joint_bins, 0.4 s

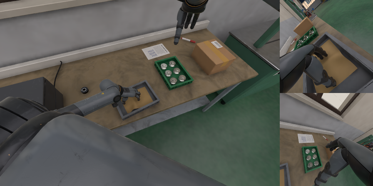R joints 93 36 -63 84 -117 87 -115, 583 64 1266, 0 0 -100, 100 0 0, 96, tips 17 -13 122, 29 106 123, 6 107 125, -18 107 121. L joints -13 44 -26 113 43 -44 -20, 417 230 841, 1 0 -100, -72 70 0, 81, tips 17 0 124, 28 -98 124, 6 -99 124, -17 -94 121. Torso joints 807. Camera 111 28 1545, 47 21 -86, 41 -91 0

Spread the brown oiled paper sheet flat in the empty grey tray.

128 128 128 128 128 128 128 255 128 128 128 128 128 128 128 128 128 128 128 128 124 126 130 129 122 128 133 187 128 122 128 128 132 129 128 132 129 128 131 128 128
